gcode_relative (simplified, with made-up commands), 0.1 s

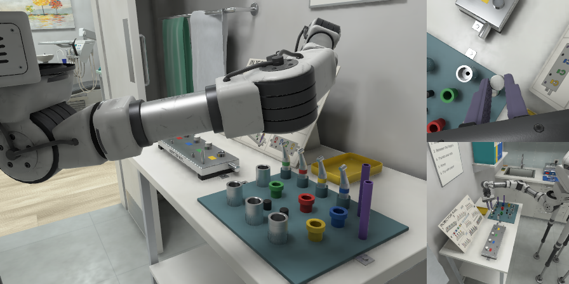R 778 6 137, -23 33 -92, 82 57 0, 19. Base. Camera 155 -544 370, 57 76 -32, 79 -61 -5

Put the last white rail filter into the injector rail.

G91 G1 X-6.9 Y21.3 Z-5.3 A0.1 B0.2 C1.7 S13.8
